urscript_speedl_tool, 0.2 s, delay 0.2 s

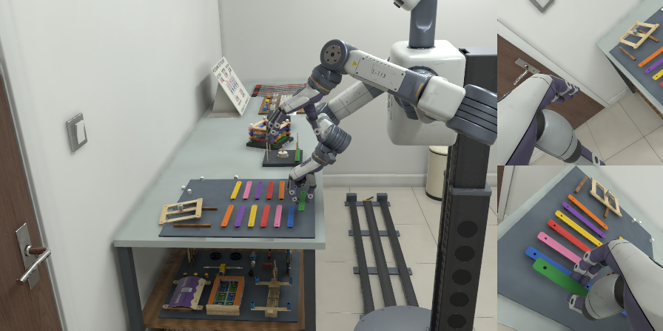R 132 695 1448, 0 100 -1, -99 0 13, 16, tips 15 31 124, 24 62 125, 6 62 125, -10 41 63, -21 39 57. L 95 394 1171, 0 100 0, 98 0 -20, 96, tips 15 12 123, 21 -106 124, 4 -106 125, -13 -107 122, -28 -104 102. Base. Camera 761, -2 37 93, 100 6 0

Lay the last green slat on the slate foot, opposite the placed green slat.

speedl(in_tool([-0.224, 0.070, -0.047, 0.00, 0.00, 0.00]), a=5) # right
rq_move(222) # right
set_thumb([0.000, 0.000, 0.000]) # right
set_index([0.000, 0.000, 0.000]) # right
set_middle([0.000, 0.000, 0.000]) # right
set_ring([0.000, 0.000, 0.000]) # right
set_little([0.000, 0.000, 0.000]) # right
speedl(in_tool([0.000, 0.000, 0.000, 0.00, 0.00, 0.00]), a=5) # left
rq_move(0) # left
set_thumb([0.000, 0.000, 0.000]) # left
set_index([0.000, 0.000, 0.000]) # left
set_middle([0.000, 0.000, 0.000]) # left
set_ring([0.000, 0.000, 0.000]) # left
set_little([0.000, 0.000, 0.000]) # left
set_base([0.000, 0.000, 0.00])
